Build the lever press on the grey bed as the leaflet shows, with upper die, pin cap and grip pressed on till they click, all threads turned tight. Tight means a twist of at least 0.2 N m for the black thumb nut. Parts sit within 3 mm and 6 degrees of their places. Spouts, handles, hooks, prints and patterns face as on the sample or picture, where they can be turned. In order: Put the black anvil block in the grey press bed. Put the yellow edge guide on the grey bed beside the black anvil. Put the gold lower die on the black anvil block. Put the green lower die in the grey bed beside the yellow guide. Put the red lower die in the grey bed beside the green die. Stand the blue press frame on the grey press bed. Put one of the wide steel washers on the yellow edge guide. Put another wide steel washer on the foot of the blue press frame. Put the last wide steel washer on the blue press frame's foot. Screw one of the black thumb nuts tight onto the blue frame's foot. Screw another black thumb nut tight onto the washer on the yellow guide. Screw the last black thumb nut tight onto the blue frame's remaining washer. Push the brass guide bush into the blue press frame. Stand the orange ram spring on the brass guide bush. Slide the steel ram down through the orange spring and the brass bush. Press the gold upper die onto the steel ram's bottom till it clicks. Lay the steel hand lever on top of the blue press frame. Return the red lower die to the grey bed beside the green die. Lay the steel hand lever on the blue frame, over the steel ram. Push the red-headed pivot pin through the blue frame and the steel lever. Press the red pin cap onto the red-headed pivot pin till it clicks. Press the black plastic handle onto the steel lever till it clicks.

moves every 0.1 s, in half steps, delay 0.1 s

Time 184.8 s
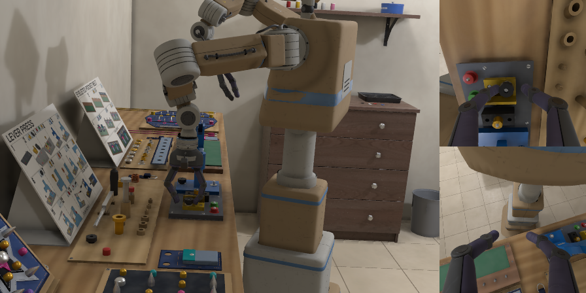C514 R512565714549586485469501405047t500467646i500532646e520486759 L481625615500600500400500497033t500523646i500473648e479527569

L541498529500482500500i500503499e480506536
L518496555500464500500
L491496537500446500500i500499500
L483496508502440499500t500493499
L489498489500458500500t500493498
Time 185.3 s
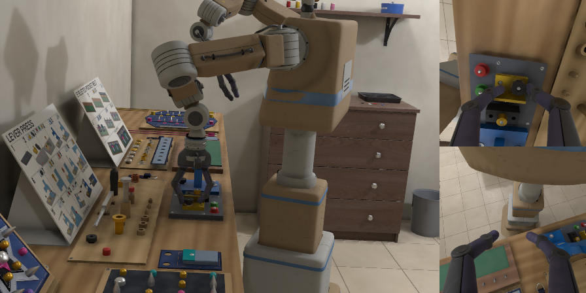C514 R512565714549586485469501405047t500467646i500532646e520486759 L485626620500600500405500468032t500527647i500478646e476528575

L497498492500482500500t500495499
L499498498500496500500t500499500
L500496503
Lt500501500
Lt500501500
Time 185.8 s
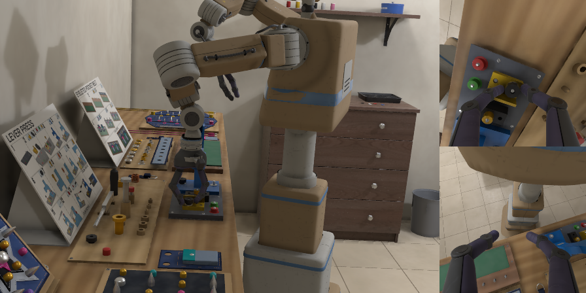C514 R512565713549586485469501405047t500467646i500532646e520486759 L483626618500600500410500456028t500522646i500477647e476528573

Lt500501500
hold
L500496500498502501500
hold
hold
hold
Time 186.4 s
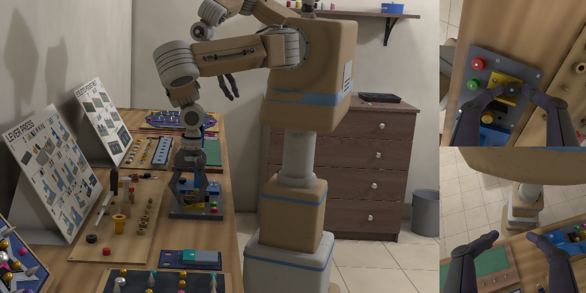C514 R512565713549586485469501405047t500467646i500532646e520486759 L483625618500600500410500457029t500523646i500477647e476528574

Lt500495500i500505500
hold
Lt500495500i500502500
Lt500499500
Lt500485494i500523491
Lt500471485i500543475
Lt500463476i500553460
Li500552461
L503496500500508500500t500463476
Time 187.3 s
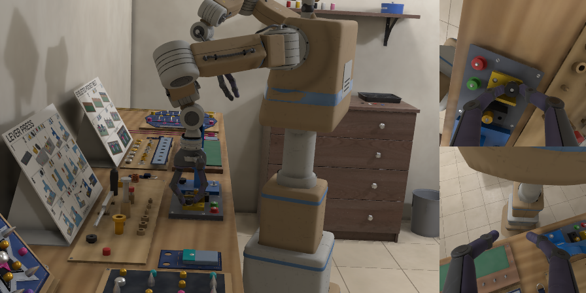C514 R512565713549586485469501405047t500467646i500532646e520486759 L483626618500600500410500457019t500517645i500481646e476528574

L504496499500522500500t500464477
L504496499500534500500
L504496499500538500500
L505496496498540501500
L505496496498540501500
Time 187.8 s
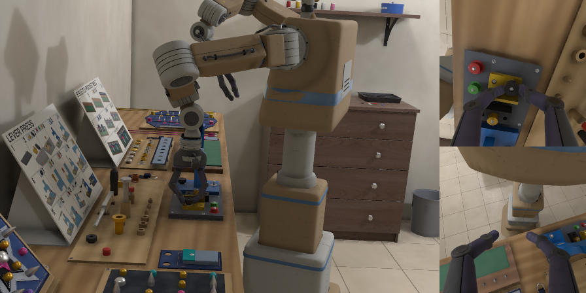C514 R512565714549586485469501405047t500467646i500532646e520486759 L483626619500600500402500478018t500516644i500481646e476528574

L505496496498540501500
L505496496500540500500
L503496498500540500500e497490502
L504496499500540500500
L503496500498540501500
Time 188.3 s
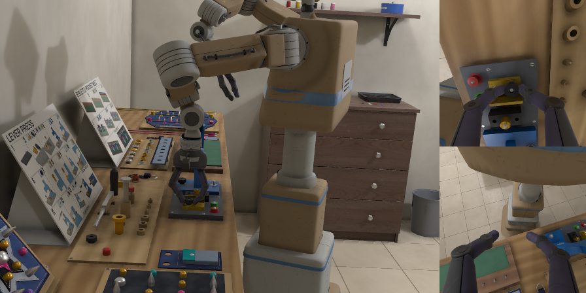C514 R512565713549586485469501405047t500467646i500532646e520486759 L483626618500600501400500508018t500516644i500481646e476527573

L503496500498540501500
L504496499498540501500
L504496499500540500500
L503496500500532500500
hold
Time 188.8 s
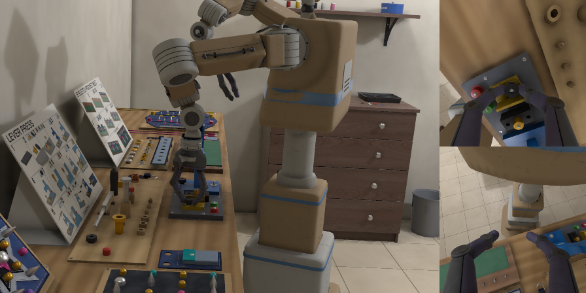C514 R512565713549586485469501405047t500467646i500532646e520486759 L483626618500600500410500543018t500516644i500481646e476527574

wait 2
Lt500481491i500531485
L503494500t500501500i500501500
Lt500502500i500498500
Lt500503500i500496500
Lt500502500
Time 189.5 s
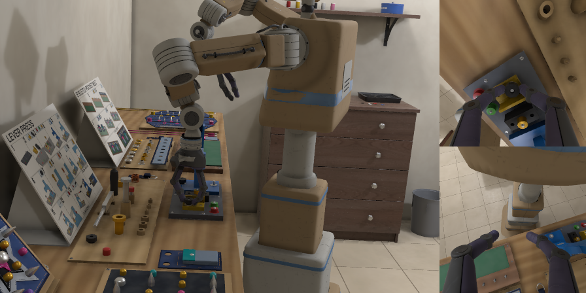C514 R512565713549586485469501405047t500467646i500532646e520486759 L483625618500600500412500547025t500519645i500478646e476526574

Lt500502500i500498500
Lt500502500
Lt500503500i500499500
L503488500t500503501i500499500
L503472500500498500500
L495460494498488501500t500502501
L480458485498470501500
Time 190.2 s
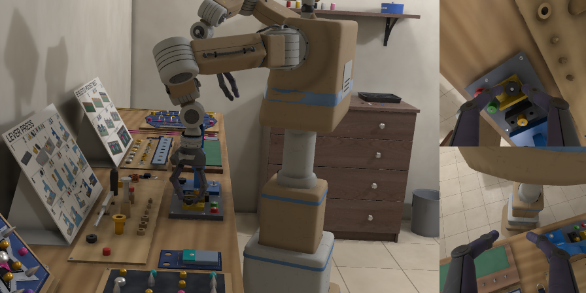C514 R512565713549586485469501405047t500467646i500532646e520486759 L483623618500600500412500547031t500524646i500476646e476525573

L464462470497450502500
L453472456497434502500
L448478450495426504500
L450484450495422504500
L454488452497422505500e514488482
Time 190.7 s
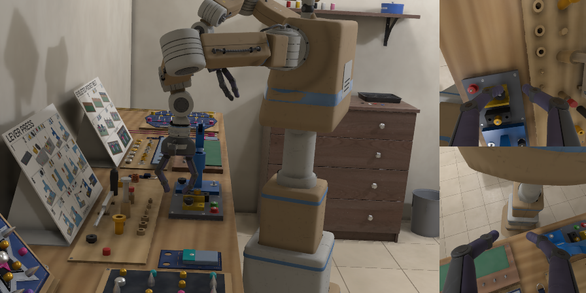C514 R512565713549586485469501405047t500467646i500532646e520486759 L473615609498600498400498504032t500525646i500476646e481520565

L456492453497420505500
L458492454495420507500
L461494457496422508500
L463496456496424508500
L463498456497422510500
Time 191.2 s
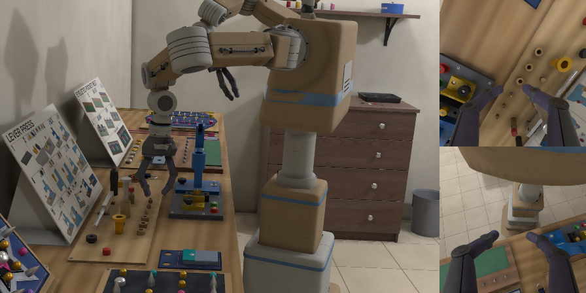C514 R512565713549586485469501405047t500467646i500532646e520486759 L462614597497600493422493438032t500525646i500476646e484518561

L463496456497422510500
L463496456499422511500
L464498454499422511500
L464500454499422511500e497500502
L464502454497422512500e495500507
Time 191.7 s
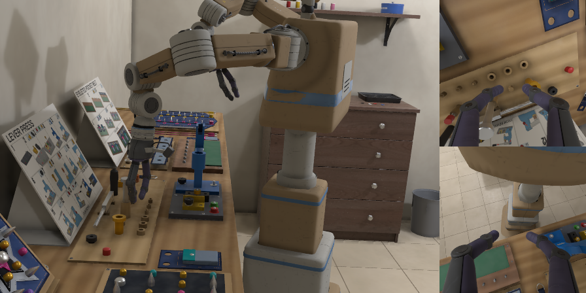C514 R512565713549586485469501405047t500467646i500532646e520486759 L450614584495599489486488402032t500525646i500476646e486519559

L461502454498420514500e495502507
L462504451498422514500
L460506450500422516500
L459510448500424516500
L456514448500424516500
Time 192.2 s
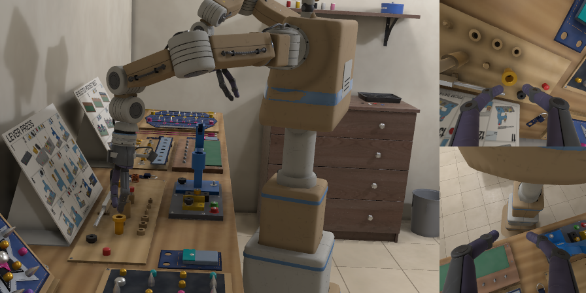C514 R512565713549586485469501405047t500467646i500532646e520486759 L441616572494599485548489413032t500525646i500476646e485521560

L458518449501430514500
L463524456501440514500
L474524467500456510500
L488520481499472508500
L496512495499486506500
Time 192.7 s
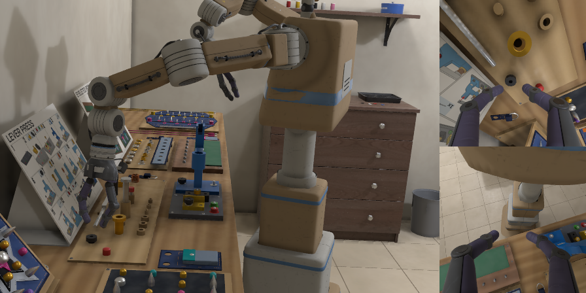C514 R512565713549586485469501405047t500467646i500532646e520486759 L430622560493598482588497453032t500525646i500476646e482526565

L502506499500494503500
hold
hold
hold
hold
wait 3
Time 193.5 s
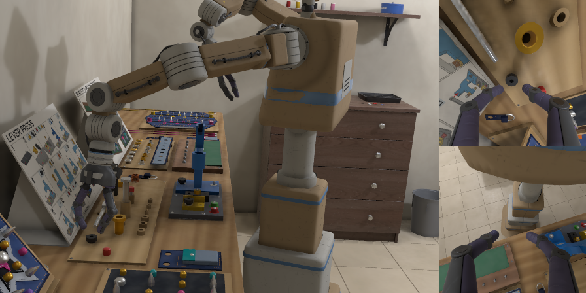C514 R512565713549586485469501405047t500467646i500532646e520486759 L429624559492598481591499460032t500525646i500476646e481528566

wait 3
L505512503498498501500
L504528505
L504532505500498503500
L502524503
L504510502
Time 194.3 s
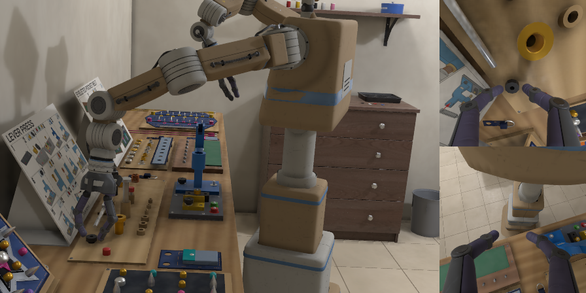C514 R512565713549586485469501405047t500467646i500532646e520486759 L429631559492598481592500461032t500525646i500476646e480531568

hold
hold
L504496502t500490500i500510500
Lt500495499i500506499
Lt500496500i500504500
Lt500496498i500505498
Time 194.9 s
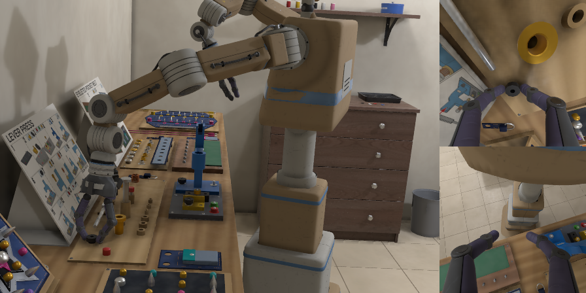C514 R512565713549586485469501405047t500467646i500532646e520486759 L430631560491598481592500461024t500521646i500480647e481531568

Lt500490496i500514495
Lt500487495i500517493
L503486500t500493498i500511497
L503468500
L504450502
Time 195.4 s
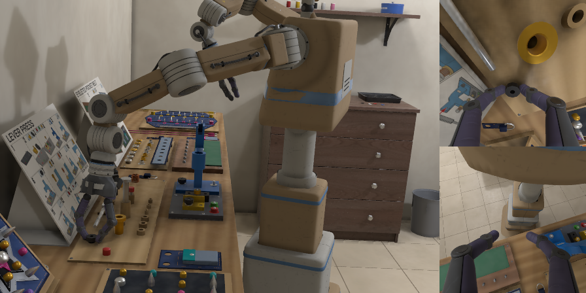C514 R512565713549586485469501405047t500467646i500532646e520486759 L429630559491598481592500461022t500519645i500481646e481530567

L506436501e499464488
L504438502
L503450500t500492498i500512496
L504472502t500493498i500510496
L503486500
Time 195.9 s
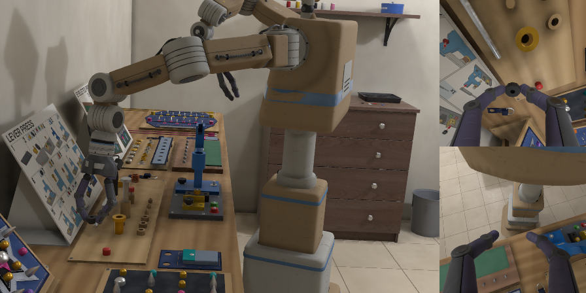C514 R512565713549586485469501405047t500467646i500532646e520486759 L430618560491598481592501461022t500519646i500481646e483523563

hold
hold
hold
B501497503
B503487512
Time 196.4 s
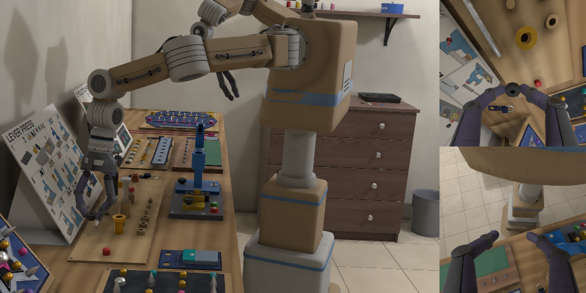C514 R512565713549586486469501405047t500467646i500532646e520486759 L430617559491598481592501461022t500519646i500481646e483523563

B506473526
B509460539
B512449550
B514442557
B515438561
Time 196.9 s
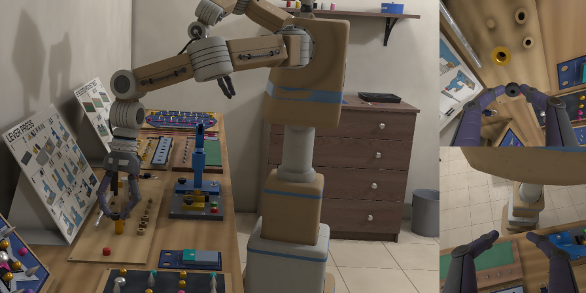C514 R509565727551586492483501401047t500467646i500532646e510486774 L449616563494598479597501475022t500519646i500481646e501523574

B515438561
B514442557
B512450549
B509461538
B506475525
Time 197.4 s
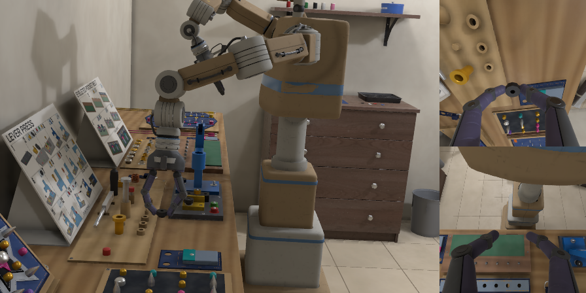C514 R501565744551586502502501400047t500467646i500532646e494486788 L473616571498598479600500493022t500519646i500481646e522523592

B503488511
hold
hold
hold
L502494506
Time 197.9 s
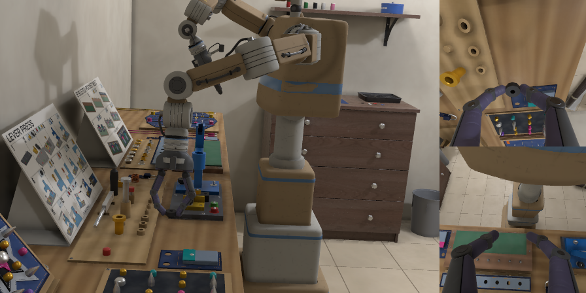C514 R500565744551586503504502400047t500467646i500532646e492486790 L475617571498598479600501495022t500519646i500481646e524523594

hold
hold
hold
hold
L510496523
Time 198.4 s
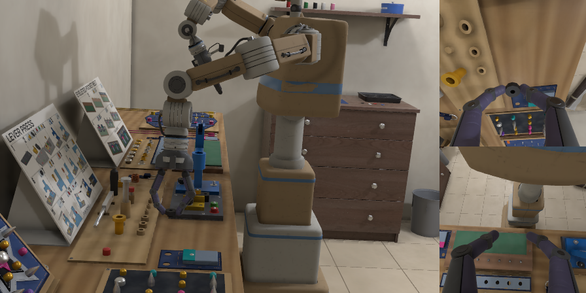C514 R500565745551586503504501400047t500467646i500532646e492486790 L475617572498598479600500495022t500519646i500481646e524523594

L522498547499504498500
L541506575499514496500
L561512590499526493500
L569514594503548490500t500492497i500511496
L567510588506566488500t500490496i500514495
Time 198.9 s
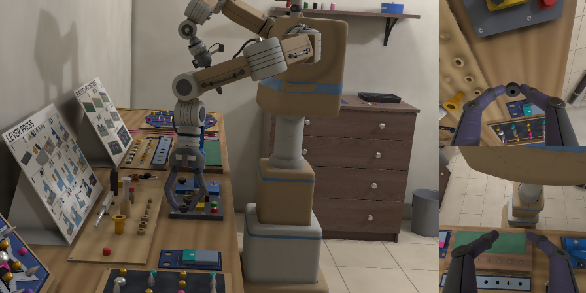C514 R500565745551586503504501400047t500467646i500532646e492486790 L485619589498598478597496477022t500519646i500481646e530523590

L563508583506576485500t500488496i500516495
R502498503 L556504581507578487500t500487495i500518493
L550500583509578488500t500486495i500521492e503500500
L547496588510578490500t500485494i500523490e497494500
L540492599509578495500
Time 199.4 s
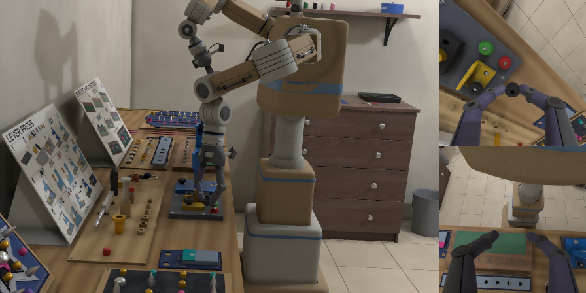C514 R500565745551586503504501400047t500467646i500532646e492486790 L498621609497599485565491424021t500518646i500481646e534524589

L537488611510576500500t500484494i500523490
L529484625509572505500
L522482631509562511500
L511480634507544515500
L499480631506526513500t500487495i500520492e378500594
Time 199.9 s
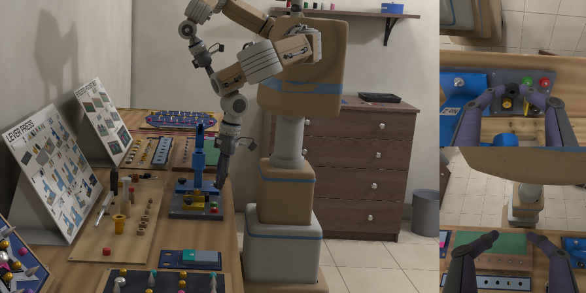C514 R500565745551586503504501400047t500467646i500532646e492486790 L505617642485599497506498400020t500518646i500481646e520526596

L490486617503510510500t500489496i500518494e370486620
L486494595502498506500t500494498i500510497e394474621
L490504561e442486579
L494508531
L499508511
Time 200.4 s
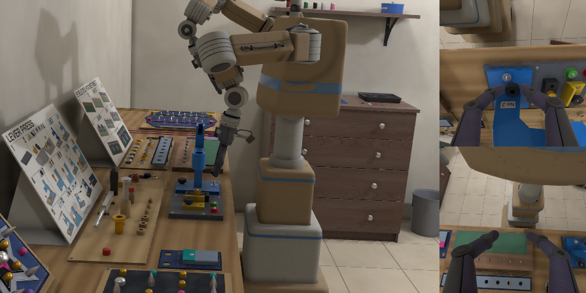C514 R500565745551586503504501400047t500467646i500532646e492486790 L501617662480598499503500400021t500519646i500481646e498524620

L501504504
hold
hold
hold
L502496503
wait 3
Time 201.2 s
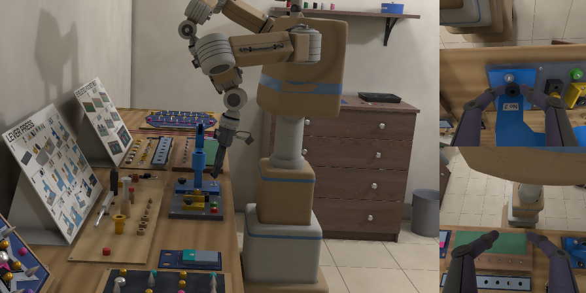C514 R500565745551586503504501400047t500467646i500532646e492486790 L501618663480598500503501400021t500519646i500481646e498524620

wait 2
L502498503500500503500
L502502506
L502504509
L502506509501500502500
L502508506
L504508505
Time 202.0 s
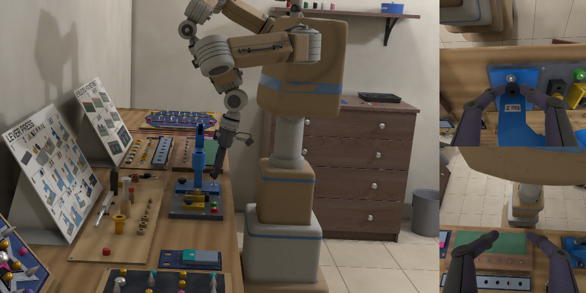C514 R500565745551586503504501400047t500467646i500532646e492486790 L501620664478598500503501400021t500519646i500481646e497526621

L504508505
L502508503
L501508502
L501508502
L502508503
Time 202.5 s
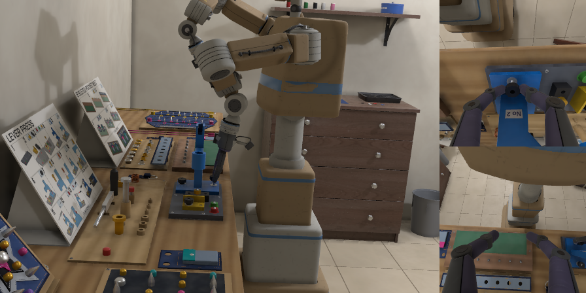C514 R500565745551586503504501400047t500467646i500532646e492486790 L501622664478598500503501400021t500519646i500481646e498529621

L502506503
L502504503
L501500502
Lt500491497i500514495
Lt500489496i500516494
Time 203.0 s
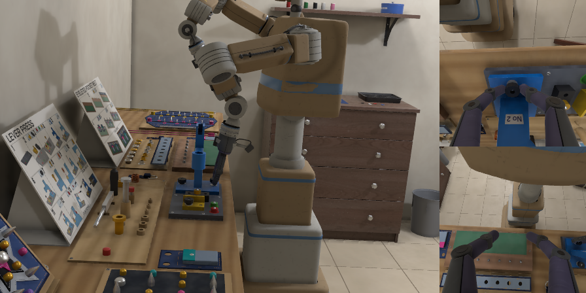C514 R500565745551586503504501400047t500467646i500532646e492486790 L501624664478598500503501400021t500518646i500481646e498530621

Lt500488495i500518493
L498498501t500494498i500509497
L494498502497500500500t500501500i500500501
L484498490t500503500i500498500
L472498468t500503500i500497500
L495498461
L544498475i500503499
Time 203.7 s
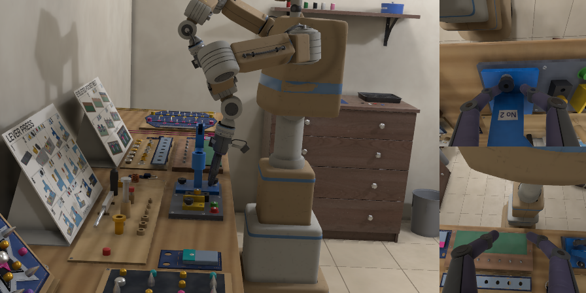C514 R500565745551586503504501400047t500467646i500532646e492486790 L497624660478598500503500400034t500522646i500471648e502529615

L566498516i500507498
L552498563i500516497
L497496577i500517496e446496606
L447498549t500501500i500505499e480482539
L435496492i500499501
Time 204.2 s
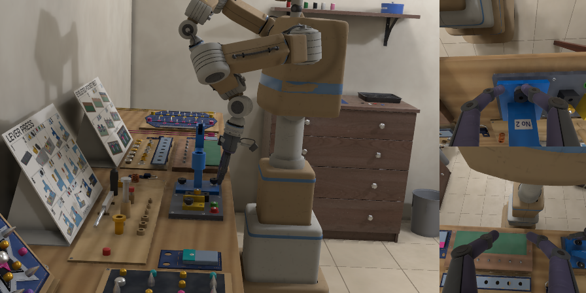C514 R500565745551586503504501400047t500467646i500532646e492486790 L503625669480598498504499400035t500532647i500481645e494530630

L447496442t500490498
L506498429t500488498
L559496456t500497500
L572496514t500500501
L558500564t500502500i500512497
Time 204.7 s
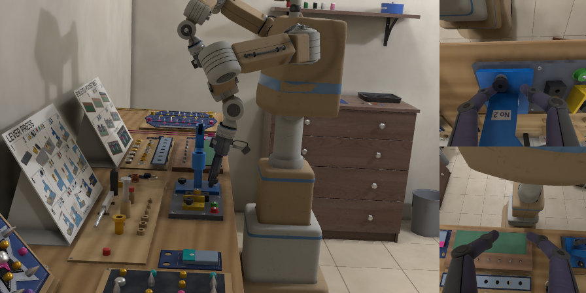C514 R499565745551586503504501400047t500467646i500532646e492486791 L503625660478598500504501400040t500522646i500466649e500531618

L497496577t500501500i500515497
L447496546i500504499
L437496491e515476458
L450496443t500490498i500499500
L504498431t500488498
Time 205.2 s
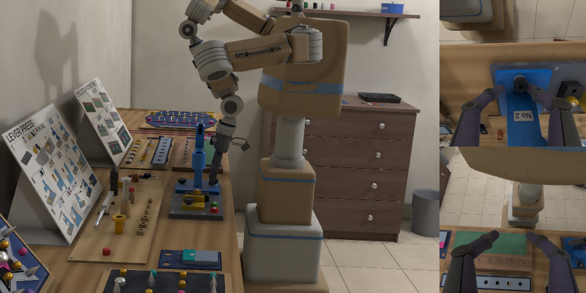C514 R500565745551586503504501400047t500467646i500532646e492486790 L496625664479598499504500400030t500525646i500478646e498529621

L558496457t500497499
L571496513t500500501i500501500
L557500562t500502501i500512498
L498498575t500501500i500514497
L446498548i500504499e480482536
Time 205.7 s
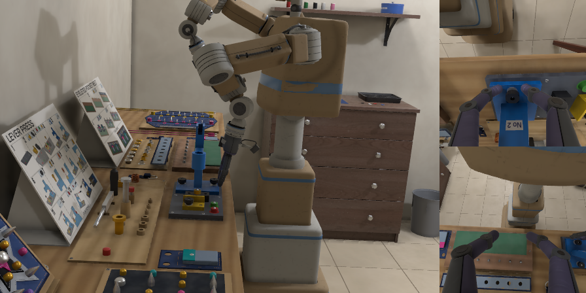C514 R500565745551586503504501400047t500467646i500532646e492486790 L505625668478598499503500400030t500524647i500477647e494532629

L435496492e515476460
L447494442i500499501e548480399
L506498429t500488498
L559498456t500497500
L571496513t500500501
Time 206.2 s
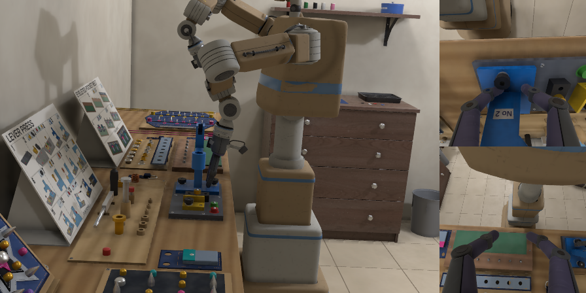C514 R499565745551586503504501400047t500467646i500532646e492486790 L498624659477597500504501400039t500521646i500466649e501529615

L558500564t500502500i500512497
L497498577t500501500i500515497
L447498549i500504499
L438496503e507476474
L456494476t500490498i500499500
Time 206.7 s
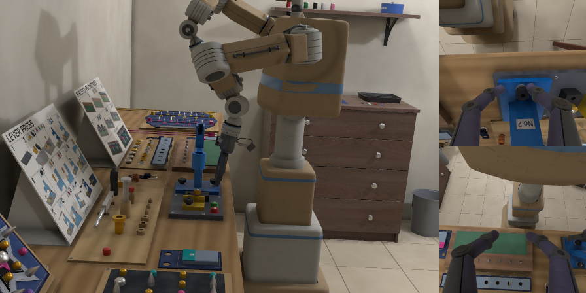C514 R500565745551586503504501400047t500467646i500532646e492486790 L498625668479598498504499400038t500534648i500479646e495530628

L494496469t500486497
L508496481t500495499
Lt500500501i500499500
Lt500502501
hold
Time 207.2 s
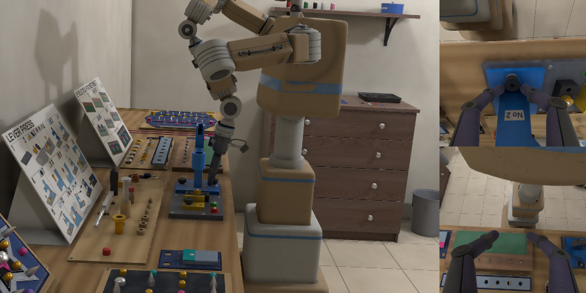C514 R500565745551586503504501400047t500467646i500532646e492486790 L497625664479598499503500400028t500522646i500477646e497528621

hold
hold
L501498502
L500498500
hold
hold
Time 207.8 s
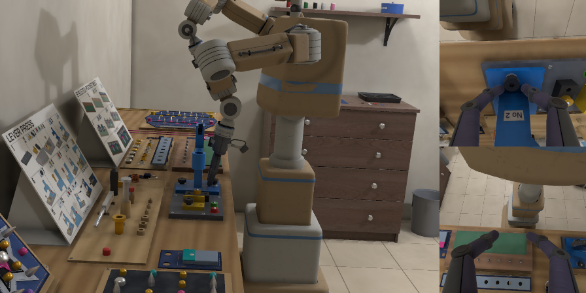C514 R500565745551586503504501400047t500467646i500532646e492486790 L497625664479598499503500400029t500523646i500477646e498529621

hold
L498498481
L500498462
L531498468
L565498495
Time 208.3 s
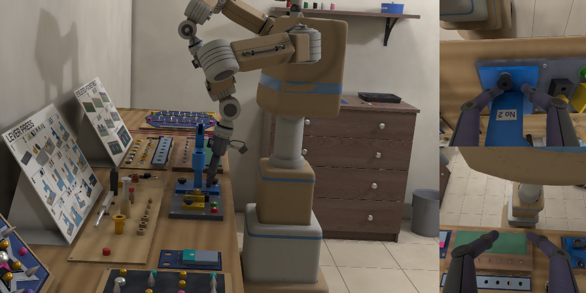C514 R500565745551586503504501400047t500467646i500532646e492486790 L496625659478598499503500400034t500523646i500473647e502528614

L566500542i500508499
L531498575i500518497
L472496568
L436496522i500502500e498478501
L436496464
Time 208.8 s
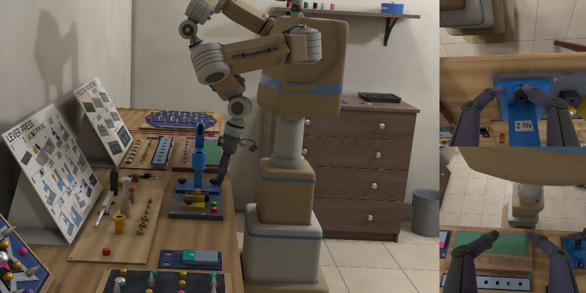C514 R500565745551586503504501400047t500467646i500532646e492486790 L502625669480598498504499400037t500533648i500479646e494530628

L476498430t500487498
L536496439i500499500
L572496481t500499500
L569498542t500501500
L534498575i500516497
